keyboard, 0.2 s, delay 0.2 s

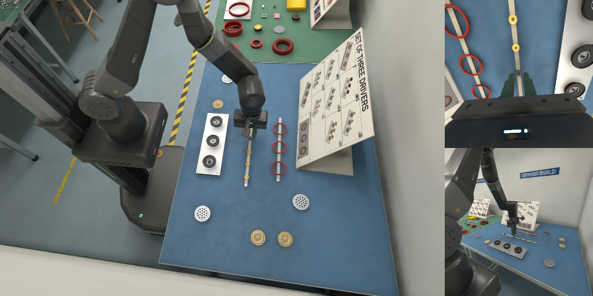R 31 796 484, -1 100 -1, -99 -1 14, 19. Base. Camera 840, -8 88 47, 100 9 0

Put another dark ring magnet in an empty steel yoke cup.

> f1
